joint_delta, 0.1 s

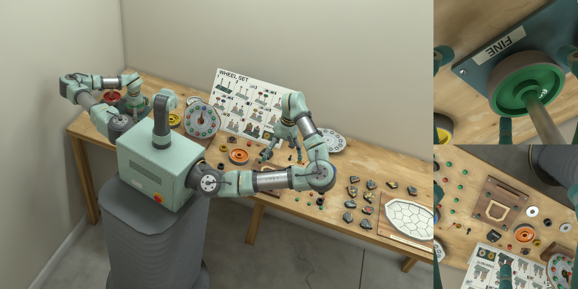R joints 136 63 -103 116 -109 134 86, 355 -326 313, 0 0 -100, -17 99 0, 142, tips 0 -82 147, 71 41 147, -71 41 147. L joints 88 83 -98 117 -140 93 113, 414 490 47, 22 20 -96, -24 96 15, 125, tips 0 70 146, 61 -35 146, -61 -35 147. Torso joints 362. Base. Camera -765 -637 1409, 63 33 -70, 55 -83 10

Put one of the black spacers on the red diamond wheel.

Rt500500500i500500500 L512504507510500523490499t500501500i500500500m500500500 B500500500
